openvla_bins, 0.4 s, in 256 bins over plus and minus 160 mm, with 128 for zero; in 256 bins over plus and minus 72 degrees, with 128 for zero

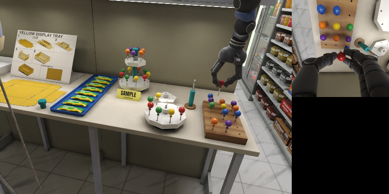R 360 -70 902, -9 80 59, -97 -20 12, 15, tips 0 -20 176, 15 18 177, -15 18 178. Base. Camera 464, 5 -88 -46

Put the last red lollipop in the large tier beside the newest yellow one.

61 113 106 128 117 122 1 128 128 128 128 128 128 128 128 128 128 128 128
